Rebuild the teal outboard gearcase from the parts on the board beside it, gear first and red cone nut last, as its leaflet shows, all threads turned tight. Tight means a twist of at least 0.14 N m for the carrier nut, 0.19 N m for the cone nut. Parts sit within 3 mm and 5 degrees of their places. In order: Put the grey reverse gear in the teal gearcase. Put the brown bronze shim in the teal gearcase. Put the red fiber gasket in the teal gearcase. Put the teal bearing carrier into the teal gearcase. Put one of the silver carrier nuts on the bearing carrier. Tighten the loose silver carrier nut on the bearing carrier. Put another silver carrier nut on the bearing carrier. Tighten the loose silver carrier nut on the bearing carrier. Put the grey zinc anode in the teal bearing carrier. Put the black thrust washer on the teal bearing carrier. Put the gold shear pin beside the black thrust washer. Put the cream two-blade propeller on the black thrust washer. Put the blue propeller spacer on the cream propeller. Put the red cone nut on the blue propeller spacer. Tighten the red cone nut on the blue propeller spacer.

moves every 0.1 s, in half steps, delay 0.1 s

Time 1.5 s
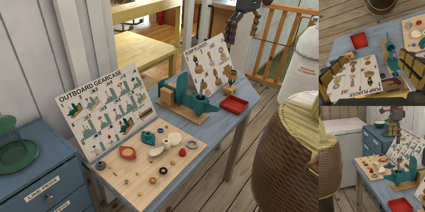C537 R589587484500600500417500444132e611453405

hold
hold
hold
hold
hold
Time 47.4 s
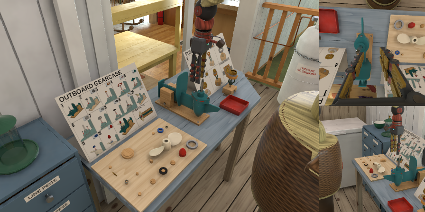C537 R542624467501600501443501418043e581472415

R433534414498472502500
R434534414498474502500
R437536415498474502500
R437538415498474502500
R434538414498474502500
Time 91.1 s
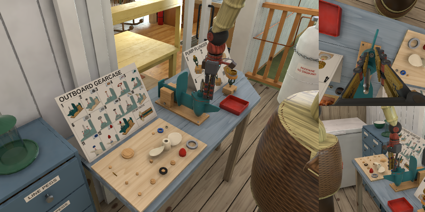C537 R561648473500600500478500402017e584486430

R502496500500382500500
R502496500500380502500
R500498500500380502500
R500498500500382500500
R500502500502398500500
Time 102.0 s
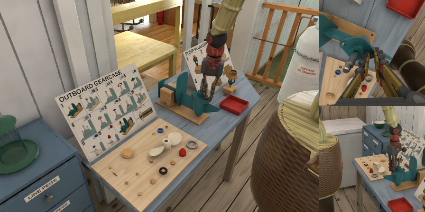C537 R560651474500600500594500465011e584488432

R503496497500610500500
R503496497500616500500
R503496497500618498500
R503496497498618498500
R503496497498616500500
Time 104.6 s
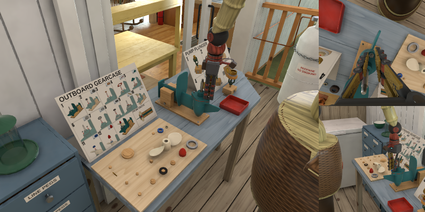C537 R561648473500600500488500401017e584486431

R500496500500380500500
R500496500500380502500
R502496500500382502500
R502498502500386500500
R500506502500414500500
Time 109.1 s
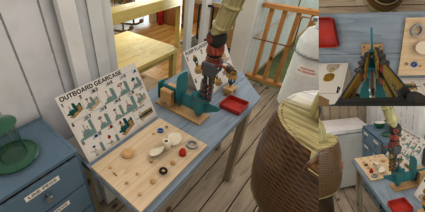C537 R560650474500600500434500425019e584488431

R504490499500470500500
R504482499500440500500
R503482497500418500500
R503490497500408500500
R502496500500402500500
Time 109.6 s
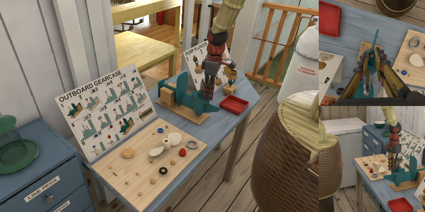C537 R561648473500600500473500404017e584486430

R500498502500404500500
R500506502500426500500
R500512500500452500500
R502510498500476500500
hold
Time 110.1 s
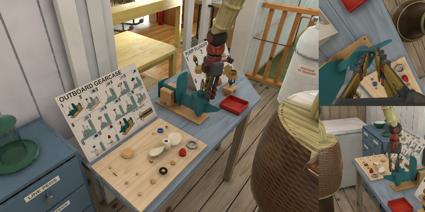C537 R560650474500600500537500407017e584488431

hold
hold
R502498500500502500483
hold
R502498500500502502500
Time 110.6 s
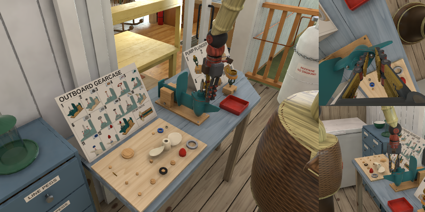C537 R560650474500600500537500407017e583488432

R502498500500502502500
R504496499500502500500
R503496497500504500500
hold
R503496497500506500500
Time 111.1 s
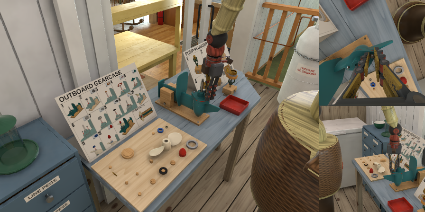C537 R560651474500600500535500406012e584488431

R503496497500516500500
R503496497500526500500
R503496497498522500500
hold
hold
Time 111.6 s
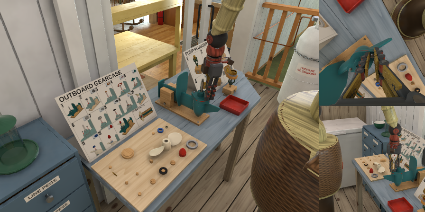C537 R560651474499600500524501403011e584488431

R503496497500520498500
R503496497500534498500
R503496497500528500500
hold
hold
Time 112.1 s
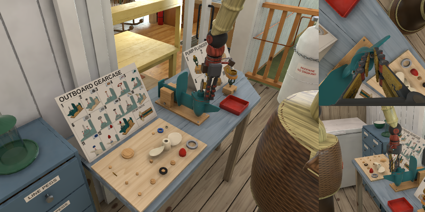C537 R560651474499600501509501400010e584488431

R503496497498504498510
R503496497498504498508
hold
hold
R503496497500502500500
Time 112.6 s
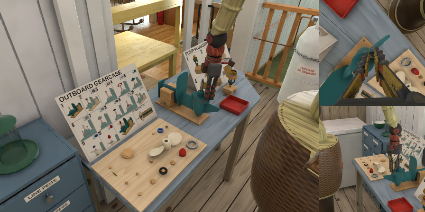C537 R560650474500600500508500400015e584488431

hold
R502494500
R500470500
R502442500
R502412500
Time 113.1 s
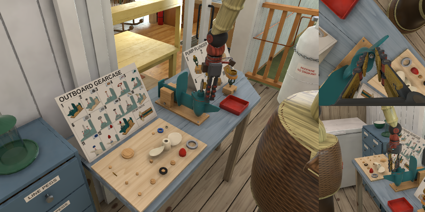C537 R560647474500600500507500400019e585484429

R502398498
R489394494500496500500
R471406490498490500500
R441448482498478498500
R413492474498466498500
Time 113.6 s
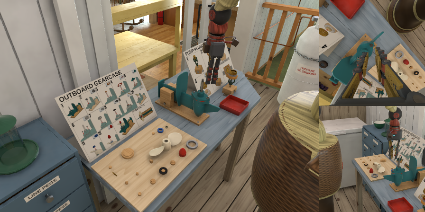C537 R557623472499600501512501401019e588470417

R405536469498462498500
R410556472500460500500
R423572474500460502500
R429576474501462504500
R433580475498462502500
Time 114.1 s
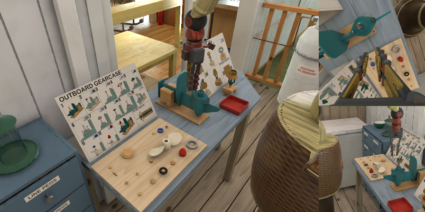C537 R534635466501600500544500410019e571482420

R431580476500462502500
R431582476500462502500
R433582475501462504500
R443578482501468504500
R456572485500474502500
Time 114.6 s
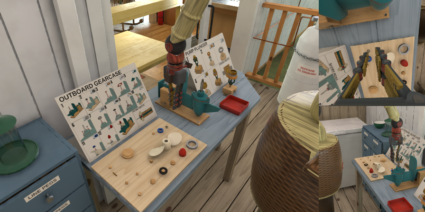C537 R516657460501600500571499430019e556500422

R476558491500484502500
R493542495
R502520500
hold
hold
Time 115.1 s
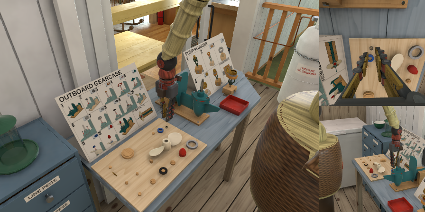C537 R511668459501600500577500436019e551508423

hold
R502520502500502502503
R503540503500504502500
R504556501
R502552502
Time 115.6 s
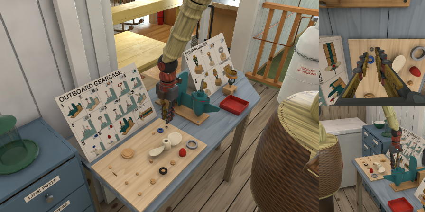C537 R511674459500600500576500435019e550514425

R504544499
R504530499
R504512499
R504502499
hold
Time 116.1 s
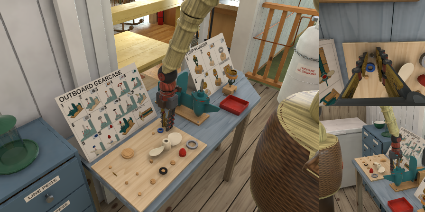C537 R511683459500600500576500435022e548521426

R502498500
R502498500500500500490
R502498500500500500490
R502498500500500500490
hold
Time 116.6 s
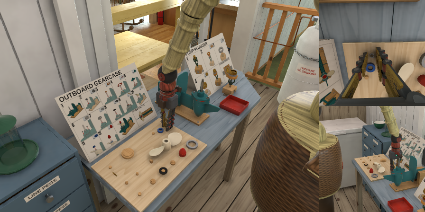C537 R511683459500600500576500435019e548521426

R504498499500500500487
hold
hold
hold
hold
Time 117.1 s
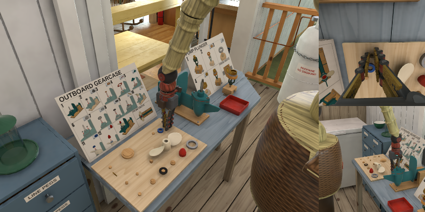C537 R511683459500600500576500435011e548521426

hold
R502492500
R502468500
R502440500
R502410500
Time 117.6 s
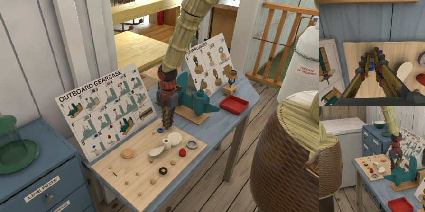C537 R511678459500600501576501435010e550516425

R506394499500504500500
R512386510498520500500
R525390519498538498500
R537394531498556498500
R547398537500570498500
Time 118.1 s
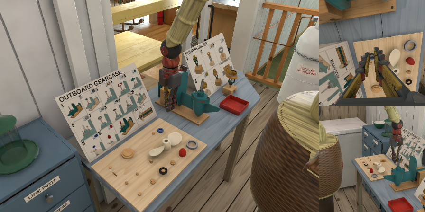C537 R515651463499600501558501419010e559495421

R552400540498578498500
R552402540498582498500
R554406544500582498500
R559416547500582498500
R569438555500580498500
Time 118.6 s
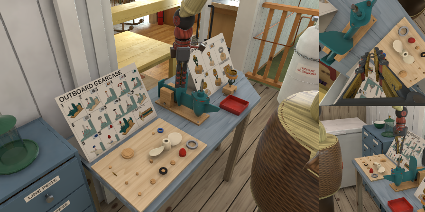C537 R528627473499600500491500400010e574479420

R579460563500580498500
R579490563500574498500
R569514557500562500500
R544546534500538498500
R519566512
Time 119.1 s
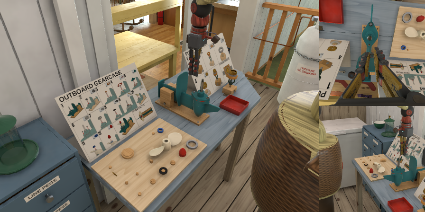C537 R545627487499600499439499421010e582479427

R503578497
R499574494
R501562496
R503548497
R504524499
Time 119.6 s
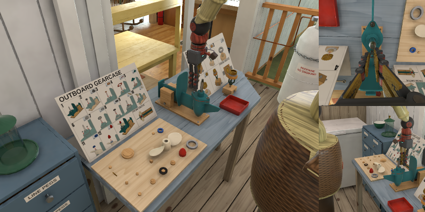C537 R545645487500600499438500422010e578491434

R502506500
hold
R502496498
R502498498
R502502498502500502500
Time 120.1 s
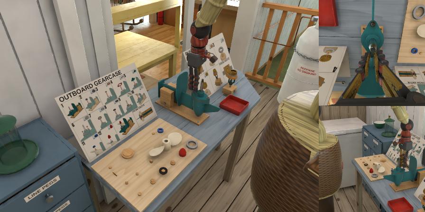C537 R545646487500600500438500421010e578492434

R502506500
R504508499
R504508499
R502508498
R502506498
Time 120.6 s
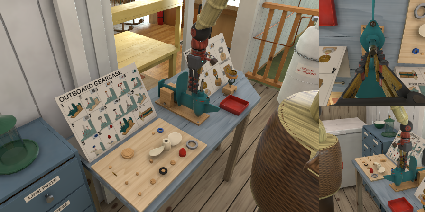C537 R545649487500600501438500421010e577493435

hold
hold
hold
R503498497500544500500
R503498497500590500500
R502498498498614500500
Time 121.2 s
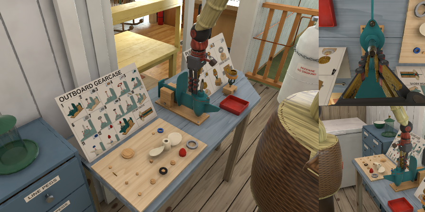C537 R545649487500600501424500435010e577494435

R502498498498616502500
R502498498500614502500
R502498500500614500500
R502498500500616500500
R502498500500616500500
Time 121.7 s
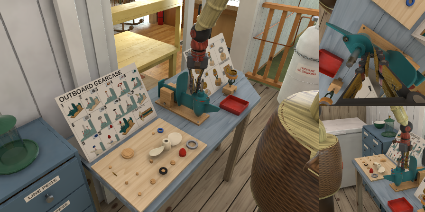C537 R545649487500600500405500532010e577494435

R502498500500614502500
R502498500500614502500
R502498500500616500500
R502498500500616500500
R502498500500616500500
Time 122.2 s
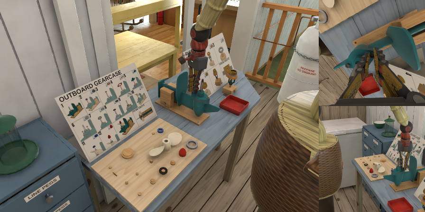C537 R545649487500600500478500598010e577494435

R504498499500614500500
R504498499500614500500
R504498499500608500500
R504498499500570500500
hold
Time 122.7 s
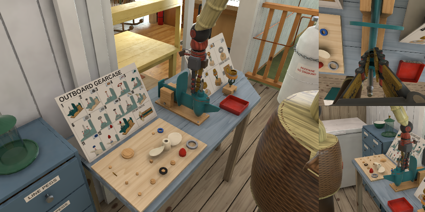C537 R545650487499600500569500573010e577494435

R504498499500504500500
hold
R504498499500500500510
R504498499500500500508
hold
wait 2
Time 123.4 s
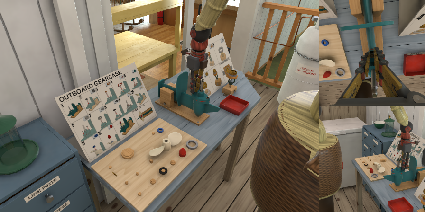C537 R545650487499600500572500569012e577494435

hold
R502496500502494500500
R502488500502470500500
R500480500500440500500
R498482502500414500500
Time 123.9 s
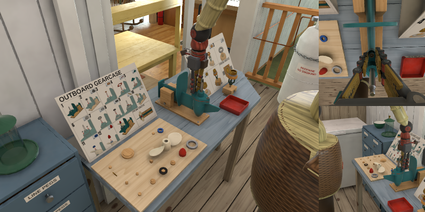C537 R545648487500600501556500583018e577493435

R498490502500398500500
R500496500500392500500
R502496500500390500500
R504496499500390500500
R504496499500390500500
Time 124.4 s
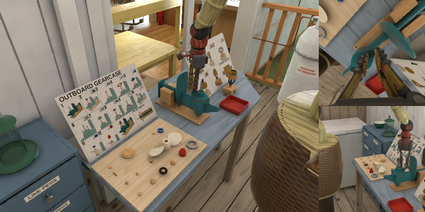C537 R545647488500600501466499594018e577492434

R502496500500390500500
R502496500500390500500
R502496500500390500500
R502496498500390500500
R502496498500390500500
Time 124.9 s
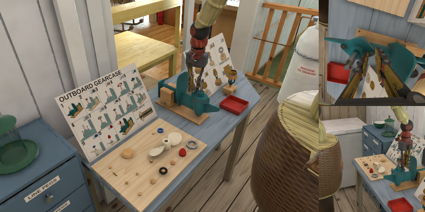C537 R545647488500600501403500524018e577492434

R504498499500390500500
R504498499500390500500
R505498497500394500500
R505504497500418500500
R505512497500448500500
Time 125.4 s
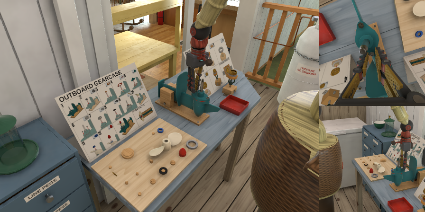C537 R545648487500600500421500438019e578493435

R503512497500476500500
R502504498500492500500
hold
hold
R504496499500502500481
hold
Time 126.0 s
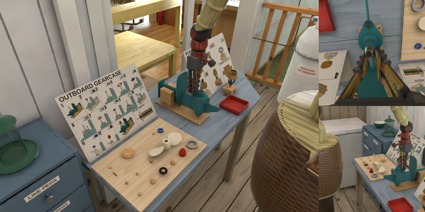C537 R545650487500600500429500430019e577494435

R502496500500502500500
R502496500500504500500
hold
R502496500500510500500
R502496500500544500500
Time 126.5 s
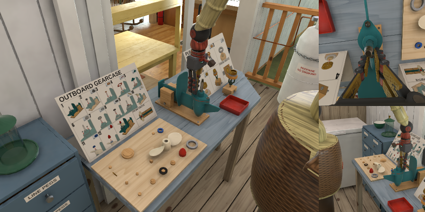C537 R545650487500600500427500432012e577494435

R502498500500584500500
R502498500500604500500
R502498500500608500500
R504498499500610500500
R504498499500610500500
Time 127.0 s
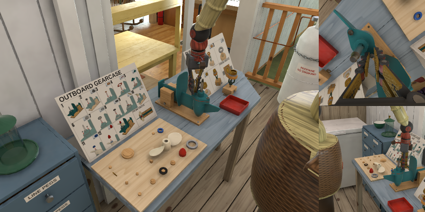C537 R545650487500600499400500503011e577494435

R502496500502610500500
R502496500502610500500
R502496500502610500500
R502496500500610500500
R502496500500610500500
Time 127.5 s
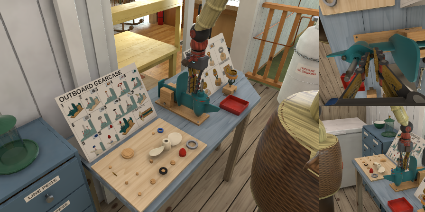C537 R545650487500600500447500585010e577494435

R504496499502608500500
R504496499502608500500
R504496499502610500500
R504498499502610500500
R504498499500602500500
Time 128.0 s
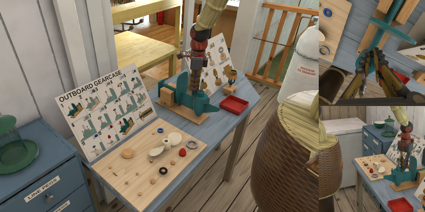C537 R545650487500600500541500591010e577494435

R504496499500566500500
hold
hold
hold
R504496499500500498510
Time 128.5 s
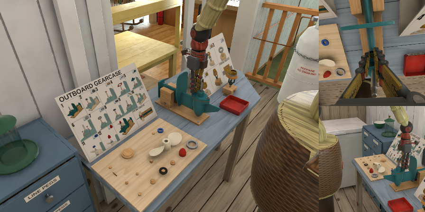C537 R545650487499600500572501569010e577494435

R504496499500500498508
hold
hold
hold
hold
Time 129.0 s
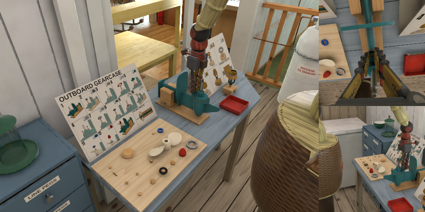C537 R546650487500600500572500569019e577494435

hold
hold
R502492500500484502500
R502484500500456502500
R500482500500426500500
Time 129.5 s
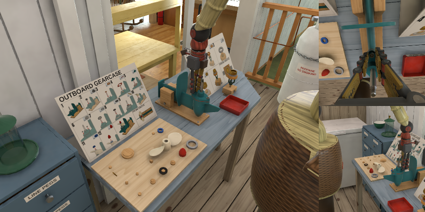C537 R545649487499600500562500578018e578493435

R500488500500404500500
R500494502500394500500
R502496502500390500500
R502496500500390502500
R502496498500390502500
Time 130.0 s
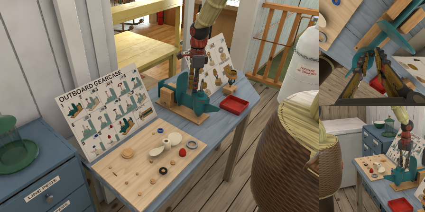C537 R545647488500600500475500597018e577493435

R502496498500390500500
R502496500500390500500
R502498500500390500500
R502498500500390500500
R502496500500390500500
